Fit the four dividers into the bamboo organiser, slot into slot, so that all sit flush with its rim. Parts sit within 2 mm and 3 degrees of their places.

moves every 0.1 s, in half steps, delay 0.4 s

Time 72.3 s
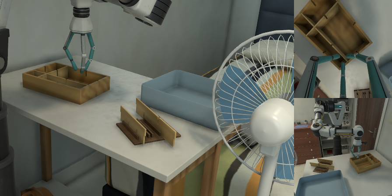C523 R448628604499600503599501487026t500481700i517510699m484510700e511553534

R618498396498466499500
R618498396498466499500
R618498396498468499500
R618500396498468499500
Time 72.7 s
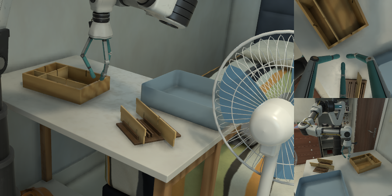C523 R467629588499600502600501507026t500481700i517510699m484510700e525548514

R616506397497470498500
R615514399498472499500
R606522405498476499500
R598526414498480499500
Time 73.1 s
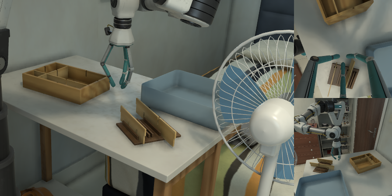C523 R487629571499600502597500526026t500481700i517510699m484510700e535541492

R576522433498484499500
R554518452
R531510472
hold
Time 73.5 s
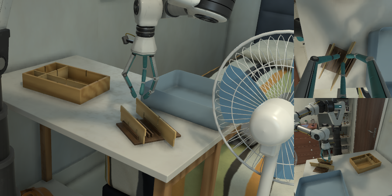C523 R506632555499600501592500540026t500481700i517510699m484510700e538533473

R502500494500498500500
hold
hold
hold
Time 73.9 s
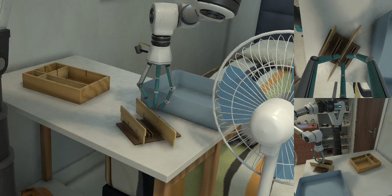C523 R515635547500600500589500545026t500481700i517510699m484510700e538531467

R497502501
R497510501
R496522499
R497532498
R497534498
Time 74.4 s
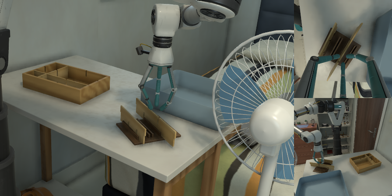C523 R515635547499600500589501546026t500481700i517510699m484510700e538531467

R497534498
R498526499501500498500
R498518499
hold
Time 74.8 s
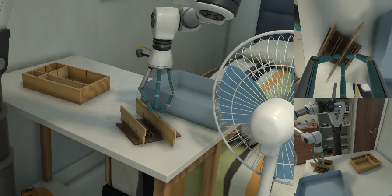C523 R515639547499600500589501546026t500481700i517510699m484510700e538532468

hold
R497500501
hold
hold
